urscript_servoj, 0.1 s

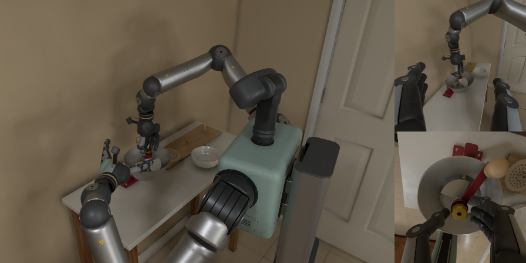R joints 130 19 -129 95 -63 35 -115, 563 -132 216, 0 1 -100, 11 -99 0, 40, tips 0 -30 145, 23 27 146, 0 28 147, -23 27 146. L joints 19 44 18 132 -66 25 156, 450 141 378, 28 -96 -7, -94 -26 -21, 126, tips 0 76 145, 23 -74 147, 0 -74 147, -23 -74 147. Torso joints 721. Base. Camera -158 891 1010, 38 -78 -49, -89 -45 4
servoj([2.2694, 0.3317, -2.2451, 1.6532, -1.0981, 0.6142, -2.0015]) # right
rq_move(173) # right
set_thumb([0.000, -0.030, 0.145]) # right
set_index([0.023, 0.027, 0.146]) # right
set_middle([0.000, 0.028, 0.147]) # right
set_ring([-0.023, 0.027, 0.146]) # right
servoj([0.3364, 0.7753, 0.3113, 2.3025, -1.1595, 0.4358, 2.7155]) # left
rq_move(0) # left
set_thumb([0.000, 0.076, 0.145]) # left
set_index([0.023, -0.074, 0.147]) # left
set_middle([0.000, -0.074, 0.147]) # left
set_ring([-0.023, -0.074, 0.147]) # left
set_torso([0.721])
set_base([0.000, 0.000, 0.0000])

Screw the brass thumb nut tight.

servoj([2.2685, 0.3263, -2.2479, 1.6493, -1.0992, 0.6186, -2.0100]) # right
rq_move(174) # right
set_ring([-0.023, 0.028, 0.146]) # right
